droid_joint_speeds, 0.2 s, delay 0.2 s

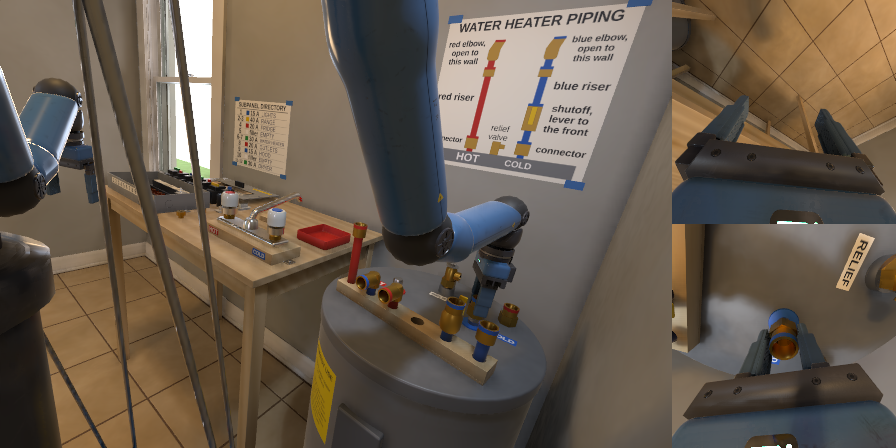R joints 46 23 74 0 -98 53, 423 -575 51, 0 0 -100, 99 -17 0, 38. L joints 28 16 106 0 -115 -28, 475 430 160, 11 6 -99, 0 100 6, 94. Torso joints 702. Camera -224 -239 387, 96 3 -28, 7 -99 13

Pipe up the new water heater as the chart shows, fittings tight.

[-0.01, -0.01, 0.01, -0.02, 0.00, 2.23, 0.72, 0.00, 0.00, 0.00, 0.00, 0.00, 0.00, 0.00, 0.000]
